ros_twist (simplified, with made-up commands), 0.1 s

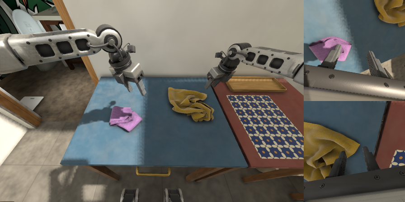R 583 -318 198, 14 10 -98, 34 -94 -5, 39. L 453 64 290, 0 -26 -96, -51 -83 23, 61. Base. Head 0 50. Camera 117 0 623, 64 0 -77, 0 -100 0

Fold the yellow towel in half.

right_twist: {linear: {x: 0.000, y: 0.000, z: -0.060}, angular: {x: 0.00, y: 0.00, z: 0.00}}
right_gripper: {position: 0.039}
left_twist: {linear: {x: 0.000, y: 0.000, z: 0.000}, angular: {x: 0.00, y: 0.00, z: 0.00}}
left_gripper: {position: 0.061}
cmd_vel: {linear: {x: 0.000, y: 0.000}, angular: {z: 0.00}}
head: {pan: 0.00, tilt: 0.00}
